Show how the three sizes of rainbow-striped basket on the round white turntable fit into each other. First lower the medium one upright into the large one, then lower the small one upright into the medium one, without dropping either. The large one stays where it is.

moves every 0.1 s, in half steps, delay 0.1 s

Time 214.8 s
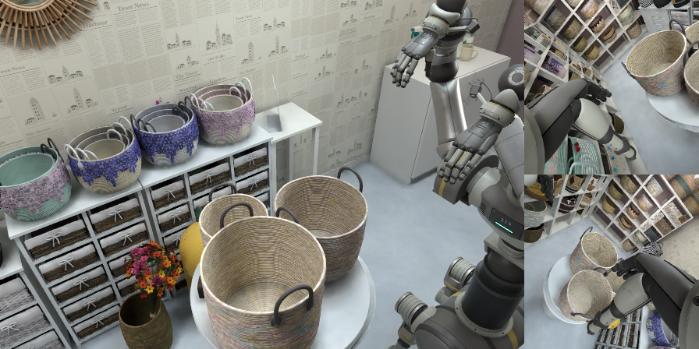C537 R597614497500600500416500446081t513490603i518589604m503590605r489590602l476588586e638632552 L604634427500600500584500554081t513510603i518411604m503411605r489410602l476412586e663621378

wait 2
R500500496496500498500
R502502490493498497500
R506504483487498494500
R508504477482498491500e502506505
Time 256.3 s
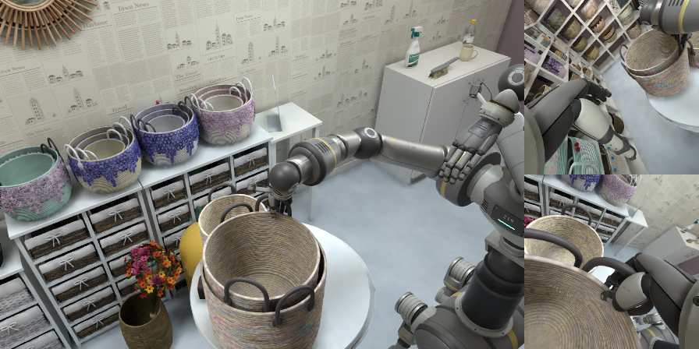C537 R503696461489598486506515599001t514532603i518546605m502544605r490541601l477541591e568660492 L604634427500600500584500554081t513510603i518411604m503410605r489410602l476412586e663621378

R502492501498500499500
R502488501e497506492
R499486502496498498500e497508492
R501488503496496500500e497502496
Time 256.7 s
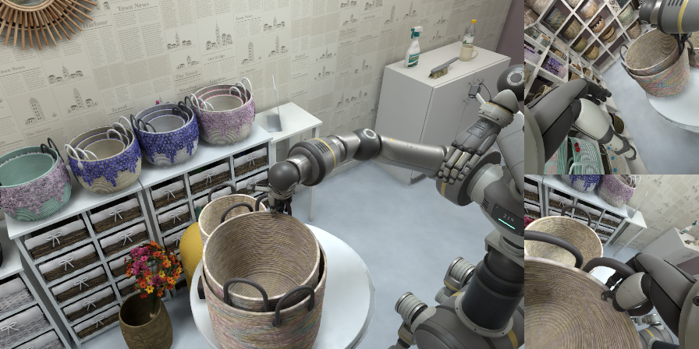C537 R502695461490599487506514599001t513532603i516546605m501544605r490541601l477541591e568660492 L603634427500600500584500554081t513510603i518411604m503410605r489410602l476412586e663621378

R501492503t504528485i500480490e496500500
R499492502496496498500e496496503
R499490502e496494503
R501490503496498500500e496494503
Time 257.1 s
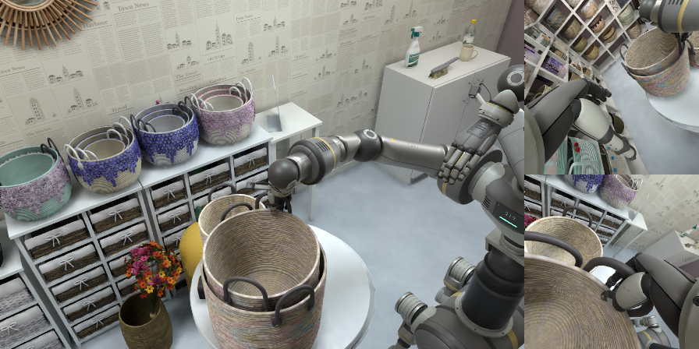C537 R503694461492599487503514599001t514532603i517546605m501544605r490541601l477541591e568661491 L603634427500600500584500554081t513510603i518411604m503410605r489410602l476412586e664620377

Re498496504
hold
hold
hold
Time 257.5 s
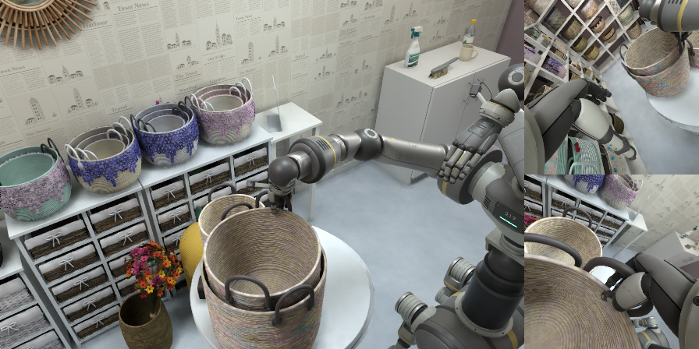C537 R503693462492599486502514599001t514532603i517546605m501544605r490540601l477541591e568660491 L604634427500600500584500554081t513510603i518411604m503410605r489410602l476412586e664620378

hold
hold
R500494500495498502500
R498496499t502527485i500480489m503490494
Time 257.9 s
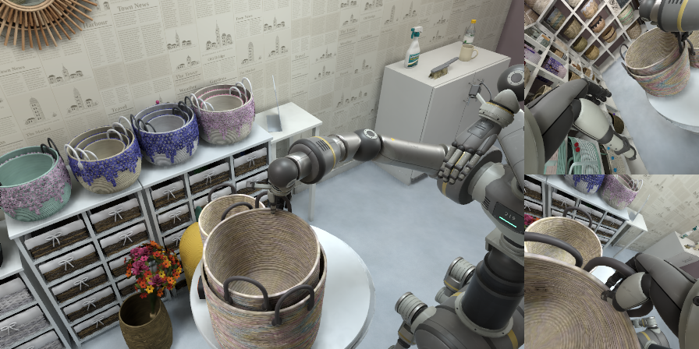C537 R503693462492599487502514599001t514532603i517547605m501544605r490540601l477541591e568661491 L604634427500600500584500554081t513510603i518411604m503410605r489410602l476412586e664620378

R496498498496498505500
R499500497496498505500
R500500500494498504500e498490508
R500502500494496504500
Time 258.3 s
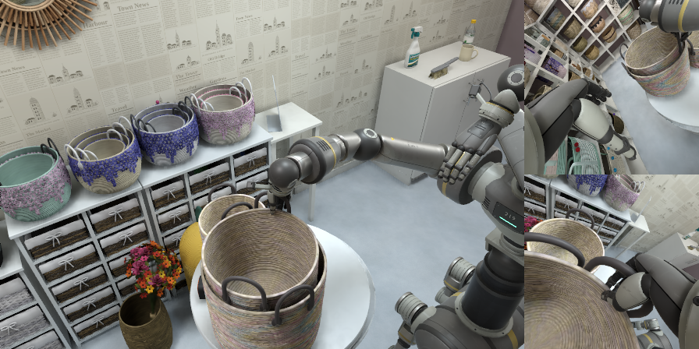C537 R502694461491599486500514599001t513532603i516547605m501544604r490540601l477541591e568661491 L604634427500600500584500554081t513510603i518411604m503410605r489410602l476412586e664620378

R500504500
R500508500
R498510499
R498512499
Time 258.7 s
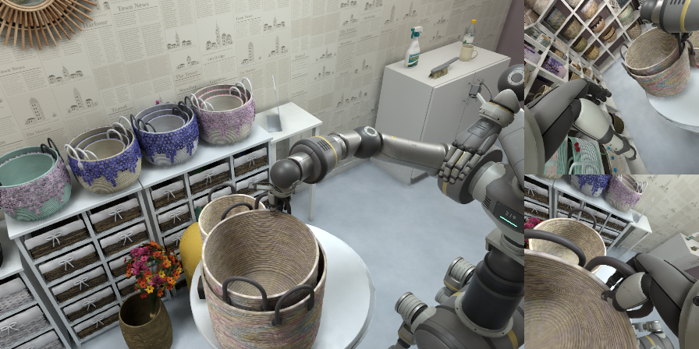C537 R502695461490598485499515599000t513532603i516547605m501544604r490540601l477541591e568660493 L604634427500600500584500554081t513510603i518411604m503410605r489410602l476412586e664620378

R498514499
R498516499
R496518498
R497500501496500500500
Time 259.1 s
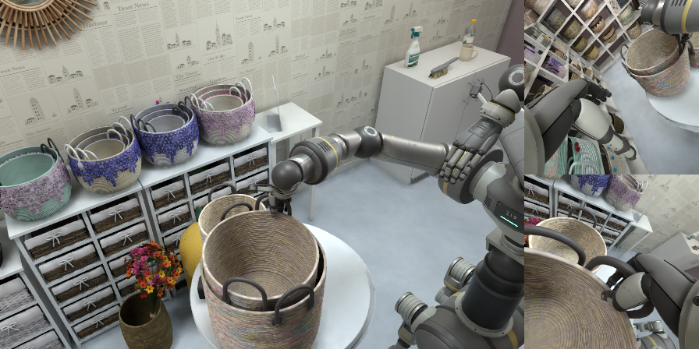C537 R502696461489598485499515599000t513532603i516547605m501544604r490540601l477541591e568660494 L604634427500600500584500554081t513510603i518411604m503410605r489410602l476412586e664620377

R498498499
hold
hold
hold
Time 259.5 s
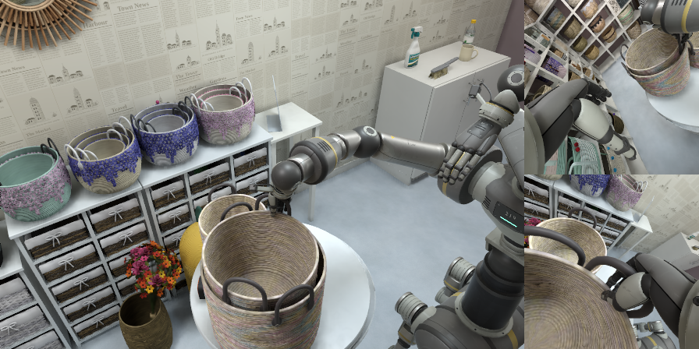C537 R502696461489598485499514599000t513532603i516547605m501544604r490540601l477541591e568660494 L604634427500600500584500554081t513510603i518411604m503410605r489410602l476412586e664620377

R498500499t501526486i500479489m503489493
hold
R498496499495496497500
R496492498493492497500
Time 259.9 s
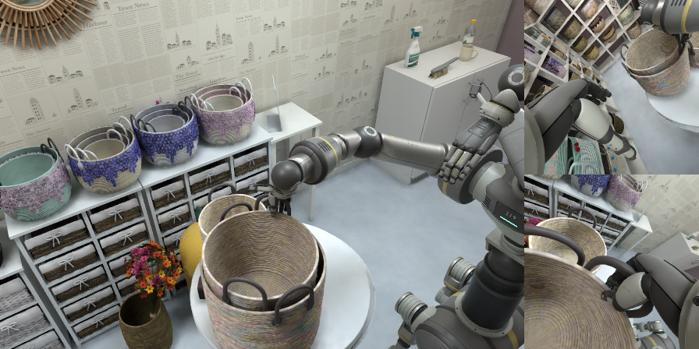C537 R502696461489598486499514599001t514532603i517547605m505545605r490540601l477541591e568660494 L604634427500600500584500554081t513510603i518411604m503410605r489410602l476412586e664620377

R496490498491494500500e503488499
R499488497490498502500m499486492e502486501
R501492498e501490507
R501504498490498502500
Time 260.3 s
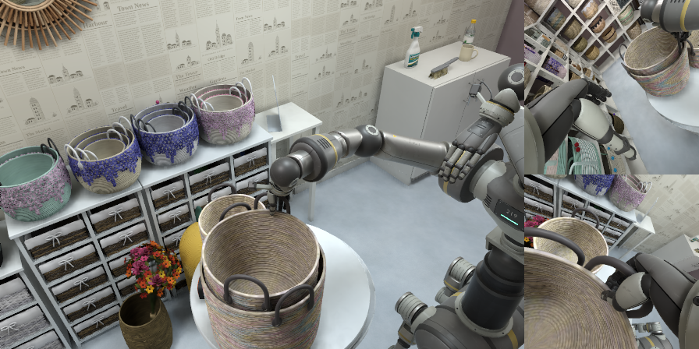C537 R502694461491598483496517598001t514532603i517547605m504545605r490540601l477541591e569658493 L604634427500600500584500554081t513510603i518411604m503410605r489410602l476412586e665619378

R496508498490498502500
R501506503
R505504503492500503500
R502508501
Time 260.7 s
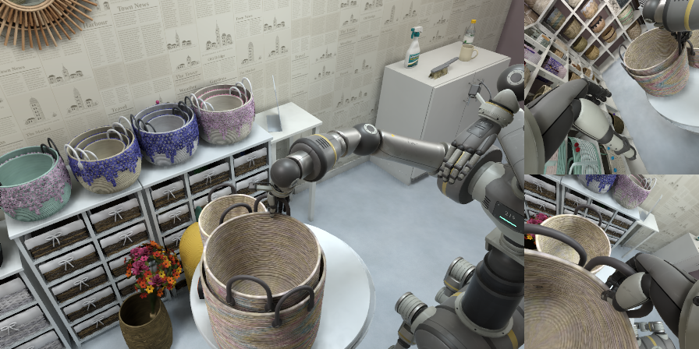C537 R502696461491598480495519598001t514532603i517547605m503545605r490540601l477541591e569659495 L604634427500600500584500554081t513510603i518411604m503410605r489410602l476412586e664620378

R498510504
R500508504
R502500505
R504496506
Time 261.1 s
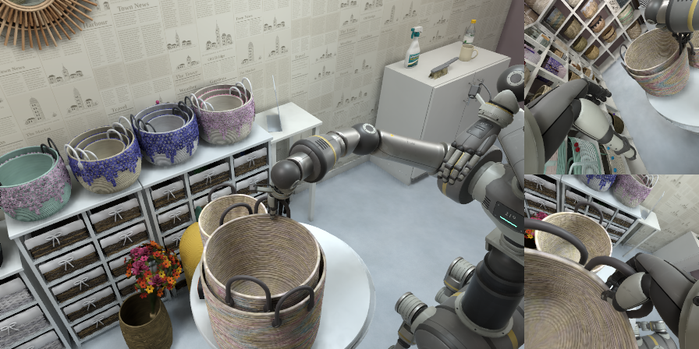C537 R502699461490597479495520598001t514532603i517547605m503544604r490540601l477541591e569660497 L603634427500600500584500554081t513510603i518411604m503410605r489410602l476412586e664620377

R502496505
R500498504
hold
hold
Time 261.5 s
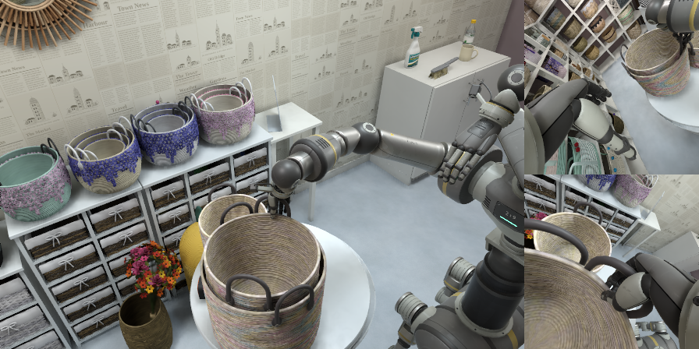C537 R502699462490597479495520598001t514532603i517547605m503544604r490540601l477541591e569659498 L604634427500600500584500554081t513510603i518411604m503410605r489410602l476412586e664620378

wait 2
R502496501496500500500
R502496501496498500500
R502498501
R502498501498498499500
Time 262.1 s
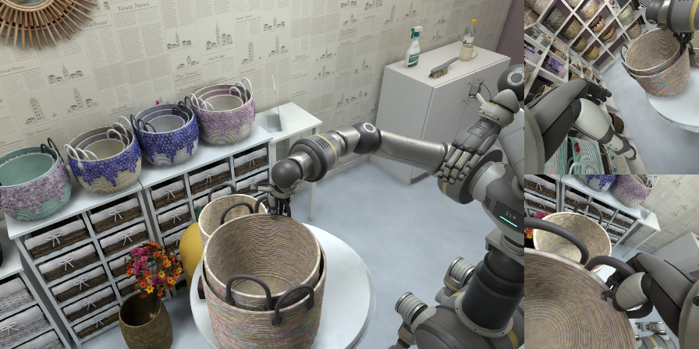C537 R502699462491597479494520598001t514532603i517547605m503544604r490540601l477541591e569660498 L604634427500600500584500554081t513510603i518411604m503410605r489410602l476412586e664620378

hold
R500498500500500500500
R500498500t501526487r500499500
R501498498500500500500
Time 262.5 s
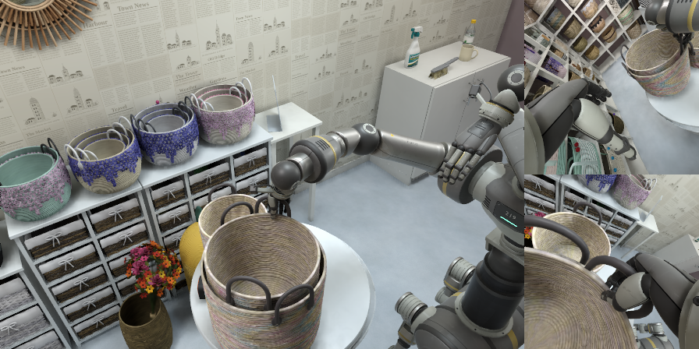C537 R502699462492598482494518598001t514532603i517547605m503544604r490539601l477541591e569660497 L604634427500600500584500554081t513510603i518411604m503410605r489410602l476412586e664620378

R501500498
R499502497500500500500
R499504497
R500506496
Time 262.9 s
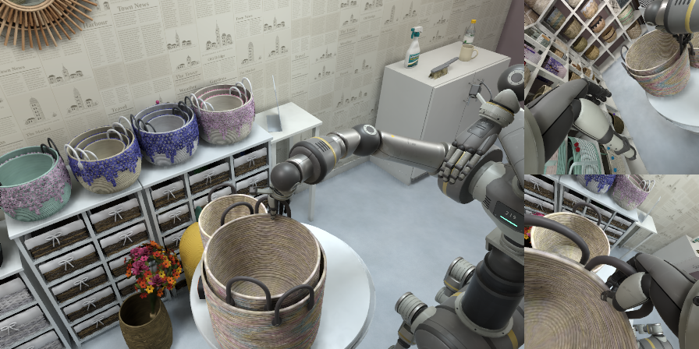C537 R502699462492598483495517598001t514532603i517546605m503543604r490539601l477541591e568660496 L604634427500600500584500554081t513510603i518411604m503410605r489410602l476412586e664620377

R500506496500498500500
hold
hold
hold
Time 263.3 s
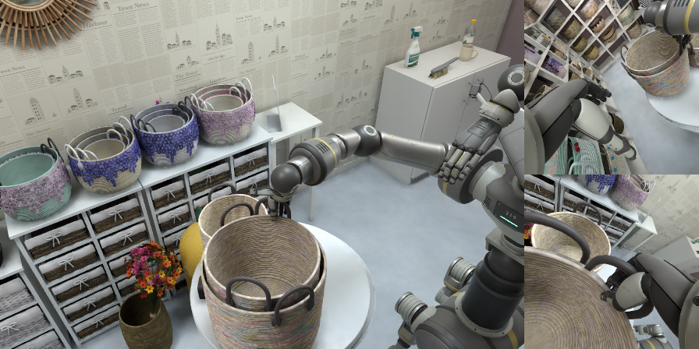C537 R502700462492598483494516599001t514531603i517546605m503543604r490539601l477541591e568660495 L604634427500600500584500554081t513510603i518411604m503410605r489410602l476412586e664620377

R500502500
R500500500497500501500
R500496500 L500500500
R502490501495500502500
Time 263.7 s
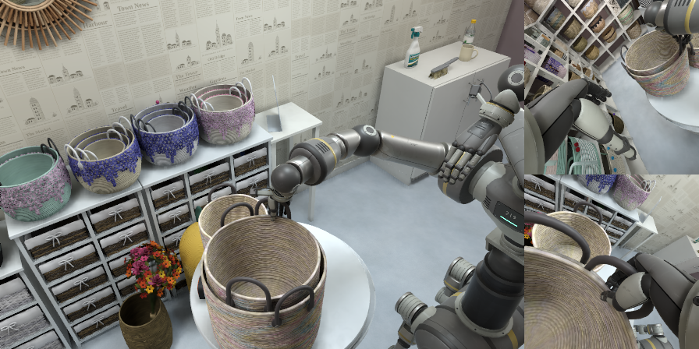C537 R502700462492598483494517598001t514531603i517546605m503543604r490539601l477541591e568660496 L604634427500600500584500554081t513510603i518411604m503410605r489410602l476412586e664620377

R500486500493500501500
R499484502493498501500
R499484502
R496488503497496501500
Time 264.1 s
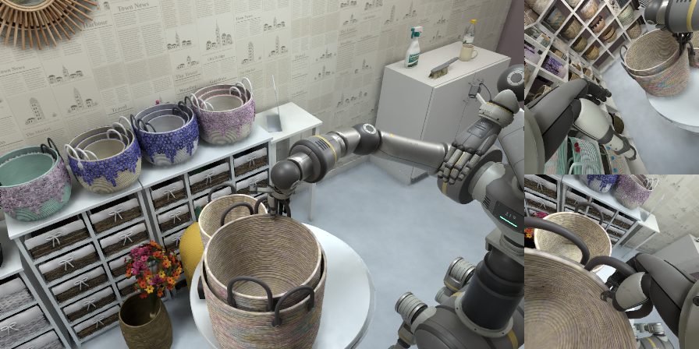C537 R502698462492598480493519598001t514531603i517546605m503544604r490539601l477541591e569659497 L604634427500600500584500554081t513510603i518411604m503410605r489410602l476412586e664620377

R495490502
R496494503497498501500
R499496502497498501500
R501496503499500502500
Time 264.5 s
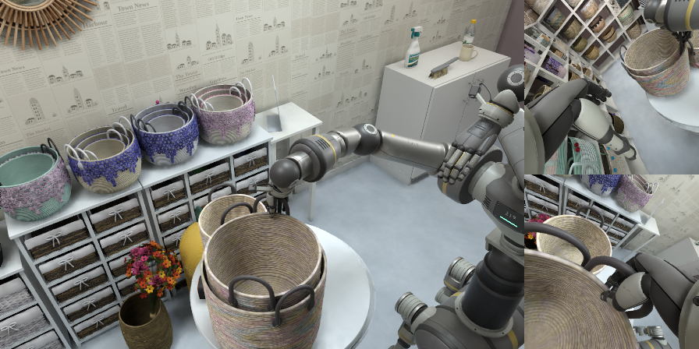C537 R501697462492598482491518598001t514531603i517546605m503543604r490539601l477541591e569659496 L604634427500600500584500554081t513510603i518411604m503410605r489410602l476412586e664620377

R502496501500500500500
R501496498500500500500
R499498497500500500500
R499498497502500501500
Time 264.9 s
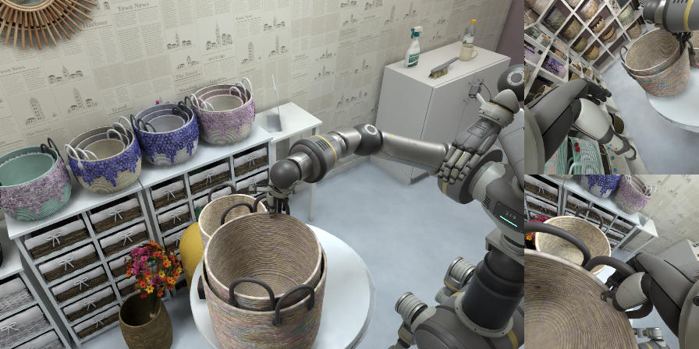C537 R501697462493598484491515598001t514531603i517546605m503543604r490539601l477541591e569659495 L604634427500600500584500554081t513510603i518411604m503410605r489410602l476412586e664620377

R501498498
hold
hold
hold
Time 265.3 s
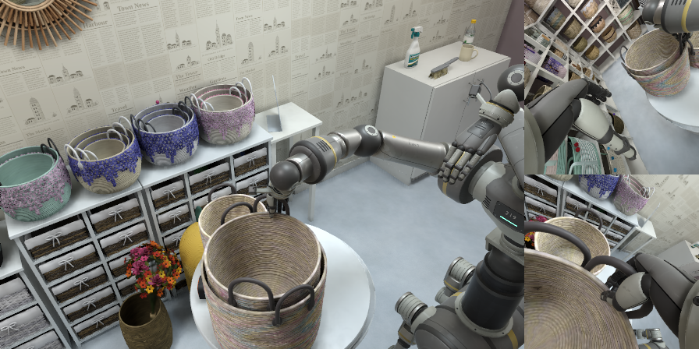C537 R501697462493599485492514599001t514531603i517546605m503543604r490539601l477541591e569659494 L604634427500600500584500554081t513510603i518411604m503410605r489410602l476412586e664620377

hold
R500498500500500500500
hold
R502498501500500500500
R502498501500498500500
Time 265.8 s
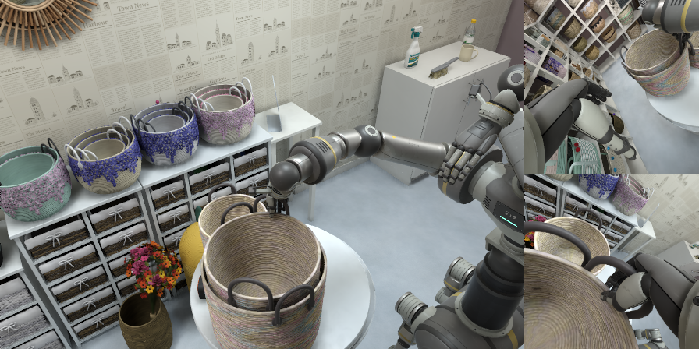C537 R501697462493599486492514599001t514531603i517546605m503543604r490539601l477541591e569659493 L604634427500600500584500554081t513510603i518411604m503410605r489410602l476412586e664620377

hold
R500498500500500500500
hold
Ri499481490m501490493r500498499
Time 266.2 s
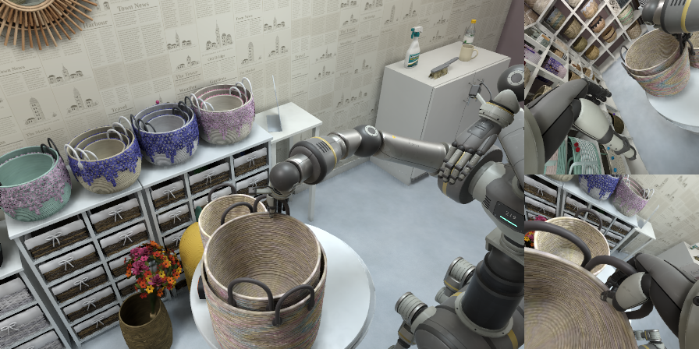C537 R501697462493599486491513599001t514531603i517546605m503543604r490539601l477541591e569659493 L604634427500600500584500554081t513510603i518411604m503410605r489410602l476412586e664620377

R501498503
hold
R500498504t501527486m501492495
R502498505
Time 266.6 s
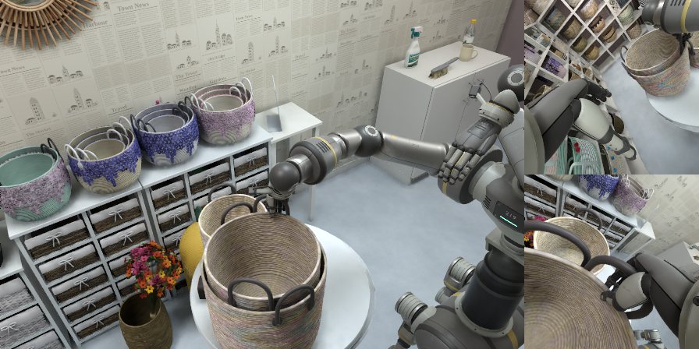C537 R501697462493599486491513599000t514531604i518546605m502542603r490538601l477541591e569659493 L604634427500600500584500554081t513510603i518411604m503410605r489410602l476412586e664620377

Rm502494497
hold
hold
hold
